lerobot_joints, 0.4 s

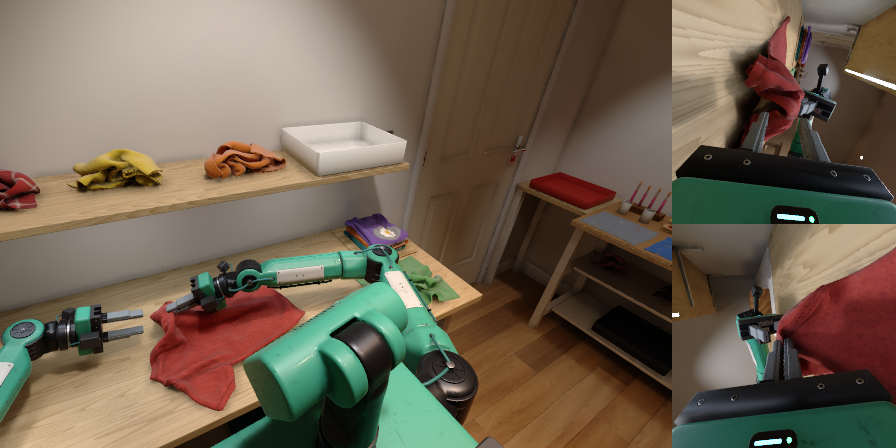R joints 89 26 -89 97 -77 19 -113, 625 131 100, 22 92 -32, 6 -34 -94, 3. L joints 67 53 -61 84 151 -71 12, 634 213 87, -8 -98 -18, -2 -18 98, 42. Torso joints 396. Base. Camera -118 170 757, 70 -51 -51, -56 -83 7
{"right_j1.pos": 88.6, "right_j2.pos": 25.9, "right_j3.pos": -89.3, "right_j4.pos": 97.4, "right_j5.pos": -76.8, "right_j6.pos": 19.3, "right_j7.pos": -113.4, "right_grip.pos": 3, "left_j1.pos": 66.7, "left_j2.pos": 53.1, "left_j3.pos": -61.4, "left_j4.pos": 83.6, "left_j5.pos": 150.8, "left_j6.pos": -70.5, "left_j7.pos": 12.0, "left_grip.pos": 39, "t1.pos": 396.4, "forward.pos": 0.0, "left.pos": 0.0, "turn_left.pos": 0.0}

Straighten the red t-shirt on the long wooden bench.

{"right_j1.pos": 88.7, "right_j2.pos": 25.9, "right_j3.pos": -89.3, "right_j4.pos": 97.4, "right_j5.pos": -76.8, "right_j6.pos": 19.4, "right_j7.pos": -113.4, "right_grip.pos": 5, "left_j1.pos": 62.6, "left_j2.pos": 49.8, "left_j3.pos": -56.5, "left_j4.pos": 86.3, "left_j5.pos": 146.4, "left_j6.pos": -67.1, "left_j7.pos": 15.5, "left_grip.pos": 39, "t1.pos": 395.0, "forward.pos": 0.0, "left.pos": 0.2, "turn_left.pos": 0.0}
